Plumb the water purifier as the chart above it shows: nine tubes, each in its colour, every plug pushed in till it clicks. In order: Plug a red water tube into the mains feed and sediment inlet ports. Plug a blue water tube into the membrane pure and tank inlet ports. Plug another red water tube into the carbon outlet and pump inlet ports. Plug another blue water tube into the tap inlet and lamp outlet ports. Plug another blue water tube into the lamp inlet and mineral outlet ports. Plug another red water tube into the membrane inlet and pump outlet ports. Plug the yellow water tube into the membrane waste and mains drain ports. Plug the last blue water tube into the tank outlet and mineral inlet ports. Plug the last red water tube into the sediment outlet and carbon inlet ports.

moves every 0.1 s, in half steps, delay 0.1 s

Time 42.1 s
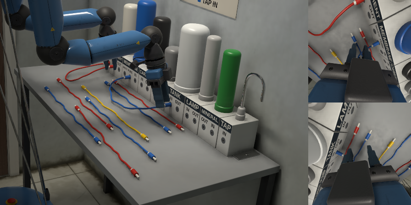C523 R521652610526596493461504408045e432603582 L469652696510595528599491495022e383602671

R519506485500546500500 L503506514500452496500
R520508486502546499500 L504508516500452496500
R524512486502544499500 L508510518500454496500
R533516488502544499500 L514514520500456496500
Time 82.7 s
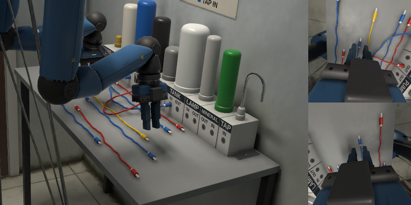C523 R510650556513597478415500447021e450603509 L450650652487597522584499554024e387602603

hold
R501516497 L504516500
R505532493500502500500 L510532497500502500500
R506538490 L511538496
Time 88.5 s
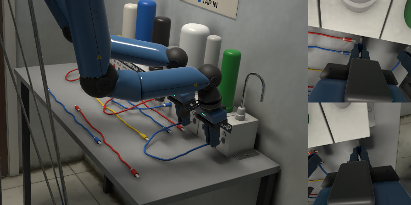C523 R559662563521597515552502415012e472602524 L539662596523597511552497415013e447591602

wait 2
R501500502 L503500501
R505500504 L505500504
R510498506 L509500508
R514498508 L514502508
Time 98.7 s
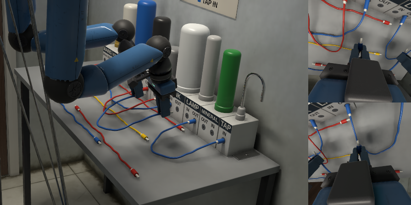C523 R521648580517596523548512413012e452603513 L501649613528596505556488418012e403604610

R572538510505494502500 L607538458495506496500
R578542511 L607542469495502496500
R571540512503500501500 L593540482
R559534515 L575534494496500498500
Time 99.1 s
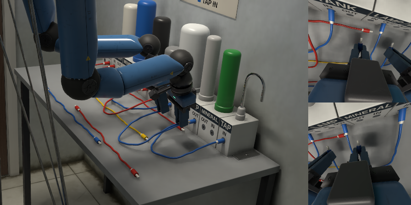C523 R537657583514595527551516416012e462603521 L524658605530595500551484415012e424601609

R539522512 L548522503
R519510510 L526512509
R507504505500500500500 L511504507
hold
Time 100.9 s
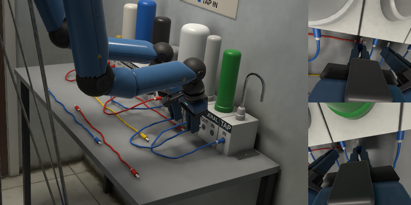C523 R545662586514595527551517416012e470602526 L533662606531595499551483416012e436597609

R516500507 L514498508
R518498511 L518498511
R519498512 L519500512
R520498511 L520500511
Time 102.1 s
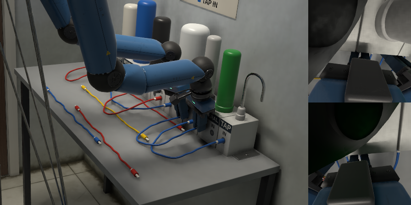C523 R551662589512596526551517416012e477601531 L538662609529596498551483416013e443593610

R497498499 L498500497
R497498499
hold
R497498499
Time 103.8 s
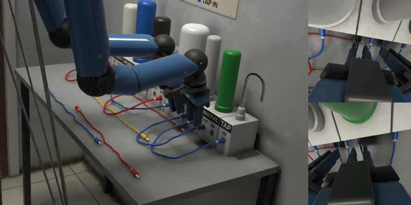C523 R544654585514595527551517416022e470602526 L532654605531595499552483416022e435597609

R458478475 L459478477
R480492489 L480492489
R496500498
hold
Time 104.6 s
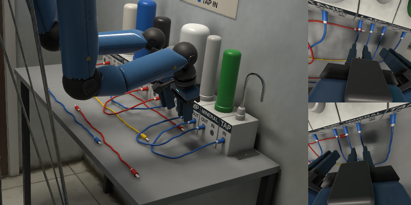C523 R537650580514595527551517416022e462603521 L524650601531595499552483416022e427600608

B500527500
B501537500
B501545500
B501551499
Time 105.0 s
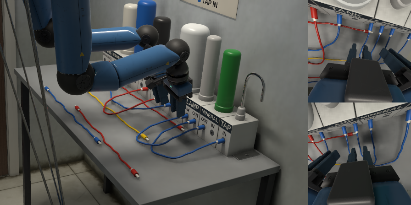C523 R530650591514595527551517416022e457603530 L518650611530595500552483416022e422600617

R498498501500500500500 B500556499
B500559500
B501559500
R498500501 B501558499
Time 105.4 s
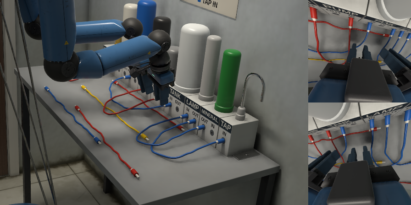C523 R517649613514595527551517416022e444603551 L505650633531595499551483416022e409600638

L500500500 B501555500
B501549500
B501542500
B500533500
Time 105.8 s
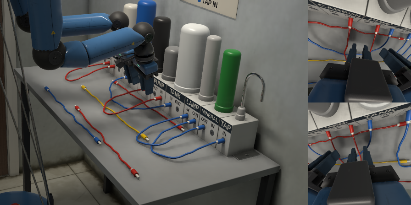C523 R505649633514595527551516416022e432603572 L493650653531595499551482416022e397600658

B500523500
B500512500
R502500496
hold
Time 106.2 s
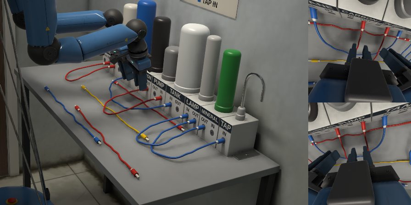C523 R500649640514595527551516416022e426603581 L488650661531595499551482416022e391600668

hold
hold
hold
hold
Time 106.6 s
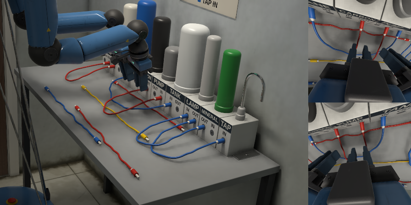C523 R501650640514595527551517416022e426603581 L489650660530595499551483416022e391600667

hold
hold
hold
R507502489500508500522 L495502512500492500500
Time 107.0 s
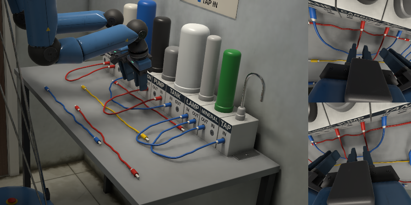C523 R501649640514595527551517416022e426603581 L489650660531595499551483416022e391600668

R517504477498518501500 L487504526500482500500
R527506462498530501500 L480506541500470500500
R533508453497538499500 L477506552501458502500
R531508453496544500500 L476506548501452502500
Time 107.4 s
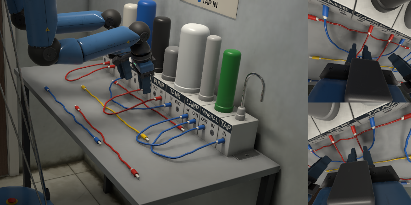C523 R506651634518595524536516408030e426603581 L485651667530595505565483426022e389601668

R526504457496546500500 L480502541501452502500
R524502461496546500500 L480500537501452502500
R521500465496546500500 L479500532500450500500
R521500468497546499500 L481502531500450500500
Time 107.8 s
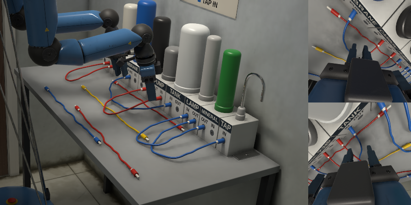C523 R511652625524596514502514401044e426603580 L481651676525596515588484455022e386601669

R522500469497546499500 L483502535501452502500
R523502468497546502500 L486502536501452502500
R524504470497546502500 L487504535501450502500
R525506472496546500500 L487504535501450502500
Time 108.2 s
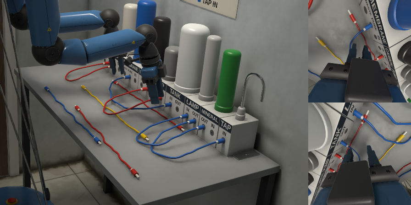C523 R516652618526597503467511406044e429603581 L477652683517596523598485491022e387601670

R527506471496546500500 L488504536501452502500
R529506470496548500500 L488506539501452502500
R531508469496546500500 L489508541501452502500
R538512469498544501500 L493514548500452500500
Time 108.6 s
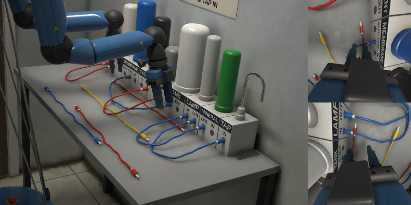C523 R523654611524596490436509424044e435602584 L474654692506596528595486528022e390600671

R545516470498542501500 L496518553500456500500
R539516476497532499500 L498514545501466502500
R525512483497522499500 L499510531501478502500
R511504491 L499504514500488500500
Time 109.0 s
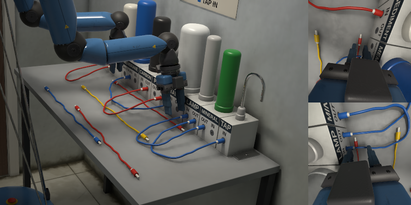C523 R531657605520596483417507444044e444600587 L473657702497596529583487555022e395598674

R503498498500502500500
hold
L499500498
hold
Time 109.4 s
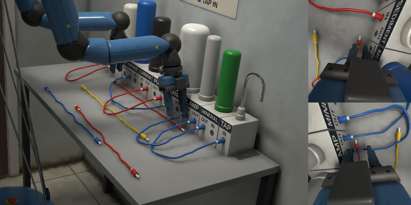C523 R532657605520596482416507447044e446600587 L473657703496596528580486558022e397598674

R500500500
hold
L500500500
hold
hold
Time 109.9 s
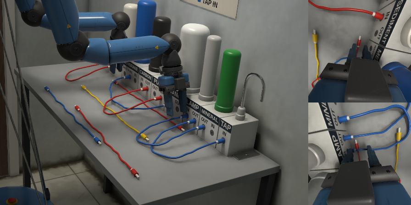C523 R532657605520596482416507447044e446600587 L473657703496596529581486558022e397598674

L502512503500502500500
L505528504
L505542504502502499500
L505548504502502499500
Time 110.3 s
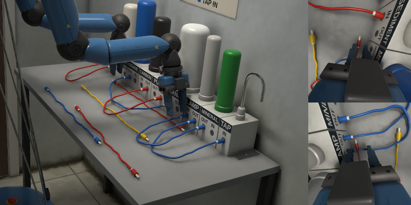C523 R532657605520596482416507447044e446600587 L474660703496596529581487557022e397598675

L504542502
L503532501500500500478
L501522502
L501510502
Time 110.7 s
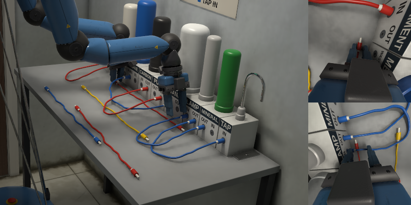C523 R532657605520596482416507447044e446600587 L474670704497595530582486556022e399597675

hold
hold
hold
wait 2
R495500507500500500497 L495500507
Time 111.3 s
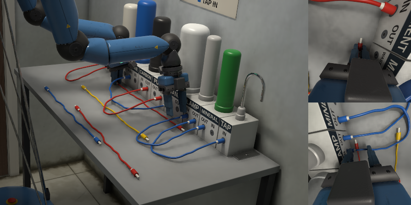C523 R532657605520596482416507447044e446600587 L474671704497595530582485556013e399597675

R491500517 L491496517498500501500
R484500528498502501500 L482494529
R479500535 L478492538
R479500532 L479494532502498499500
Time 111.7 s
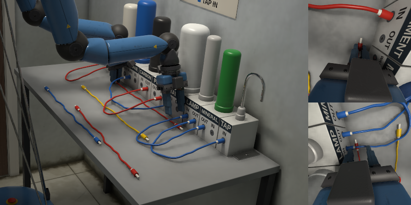C523 R530657608519596481415507447041e445600588 L472670707497596529582485555013e397598676

R487500521 L485498522
R494500510 L493498511
hold
hold
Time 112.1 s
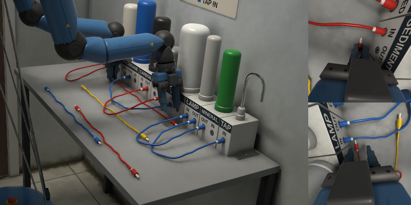C523 R527658613519596481415506447041e444600589 L469669712497595530581485556013e394599677

hold
hold
hold
L498500501
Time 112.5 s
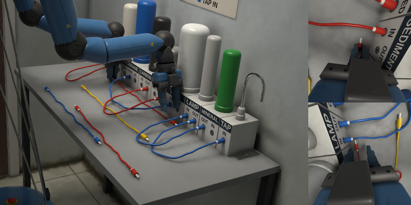C523 R527658613519596481415506447041e444600589 L469669712497595530581485556013e394599677

hold
hold
hold
R500506500500500500503
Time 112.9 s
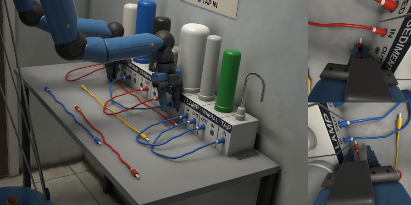C523 R527658613519596481415506447041e444600589 L469669712497595530581485556013e394599677

R501514502
R502524503
R503534505501500502500
R503538505
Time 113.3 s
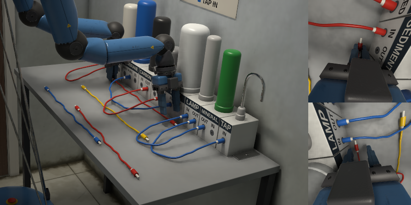C523 R527662614519596481415506447044e445600589 L469669712497595530581485556013e394599677

R502538503
R498536501
R496544498496500505460
R493544495492500507460
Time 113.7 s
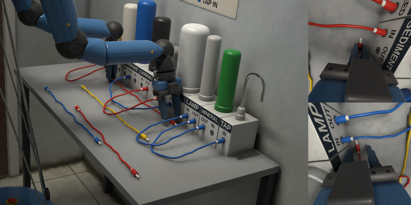C523 R529665615521597485416511448044e446599590 L468669712498595530581484556013e394599677

R493544492489500509460
R492544491486500508461
R491542489484500509500
hold
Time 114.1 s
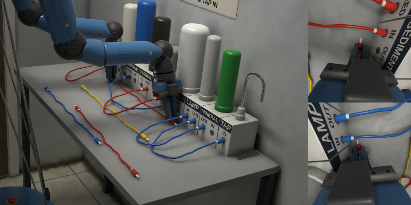C523 R529666616523597489416514448003e445600589 L468669712498595530581484556013e394599677

hold
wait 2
R491534489
R491524489
R491508489
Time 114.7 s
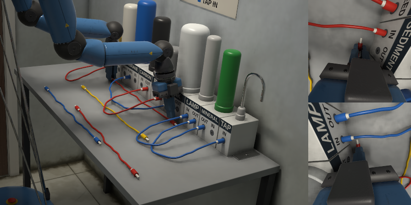C523 R529666616522597489416513448000e445600589 L468669712498595530581484556013e394599677

R492490491484500509524
R494472494487500505500
R499456498
R499462498
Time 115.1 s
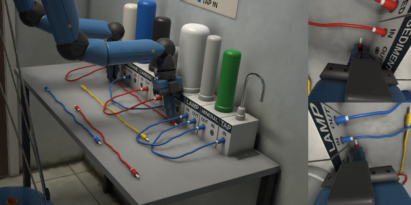C523 R528663615518597483415507447004e445600589 L469669713497595530581485556013e394599677

R499476498
R499490498
R500498500
hold
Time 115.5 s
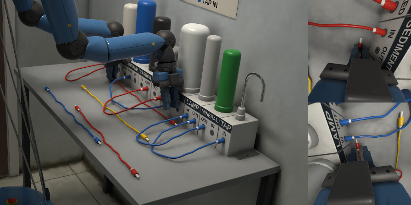C523 R528657614519596481415506447024e445600590 L469669712497595530581485556013e394599677

hold
hold
hold
hold
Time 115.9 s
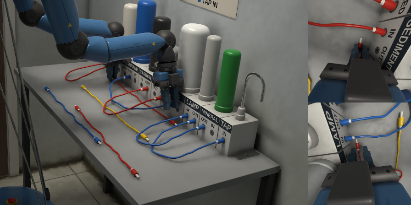C523 R528657614518596481415506447024e445600590 L469669712497595530581485556013e394599677

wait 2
R497504499500500500522
R497510499
R498516501
R500522500
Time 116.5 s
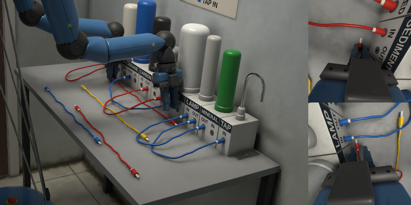C523 R527658614518596481415506447024e445600590 L469669712497595530581485556013e394599677

R500526500
R499526498
R499528498499500503500
R500530500
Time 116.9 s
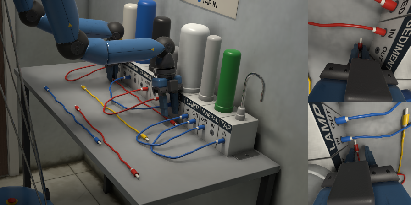C523 R527664614518596481415506447039e445600590 L469669712497595530581485556013e394599677

R501528502
R501526502500502500460
R500518500500502500460
R500508500500500500460
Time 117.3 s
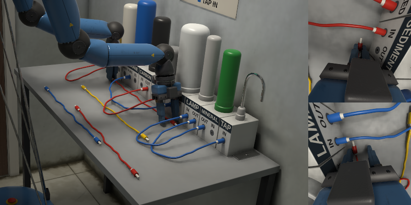C523 R527670614517597481415505448046e447599590 L469669712497595530581485556013e394599677

hold
hold
R500500500500500500464
hold
